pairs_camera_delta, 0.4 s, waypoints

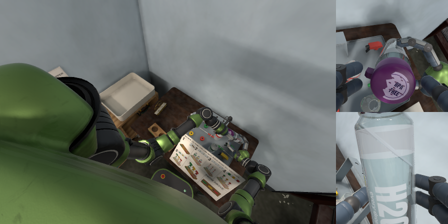R 457 174 841, -3 -86 50, 71 -37 -59, 49, tips 0 -33 145, 12 32 146, -12 32 146. L 378 130 775, 70 33 63, 33 63 -70, 71, tips 0 44 145, 12 -43 146, -12 -44 147. Base. Camera 1043, 0 -52 -86

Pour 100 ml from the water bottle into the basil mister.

R: position x=+0 y=-1 z=+0 rotation rx=+0.2 ry=-0.2 rz=+0.2 grip=-15 thumb thumb_x=+0 thumb_y=+28 thumb_z=-8 index index_x=+0 index_y=-21 index_z=-6 middle middle_x=+0 middle_y=-23 middle_z=-6 | L: position x=-2 y=+0 z=+0 rotation rx=+44.2 ry=+21.2 rz=+40.3 grip=+1 thumb thumb_x=+0 thumb_y=+0 thumb_z=+0 index index_x=+0 index_y=+0 index_z=+0 middle middle_x=+0 middle_y=-1 middle_z=+0
